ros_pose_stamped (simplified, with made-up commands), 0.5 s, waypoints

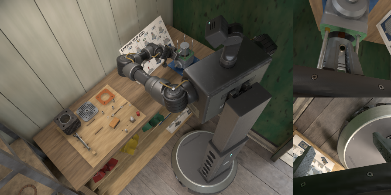R 107 -322 537, 0 0 -100, -97 26 0, 110. L 528 -83 1013, 16 -69 -71, 97 23 0, 13. Base. Camera -396 590 2332, 48 -20 -85, -52 -85 -9
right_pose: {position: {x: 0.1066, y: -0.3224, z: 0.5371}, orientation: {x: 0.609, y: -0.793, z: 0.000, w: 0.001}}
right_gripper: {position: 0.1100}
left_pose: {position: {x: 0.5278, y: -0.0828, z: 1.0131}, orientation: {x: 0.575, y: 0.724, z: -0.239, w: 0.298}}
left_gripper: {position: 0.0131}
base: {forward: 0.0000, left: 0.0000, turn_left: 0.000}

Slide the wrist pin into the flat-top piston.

left_pose: {position: {x: 0.5329, y: -0.1050, z: 1.0136}, orientation: {x: 0.578, y: 0.721, z: -0.240, w: 0.296}}
left_gripper: {position: 0.0001}
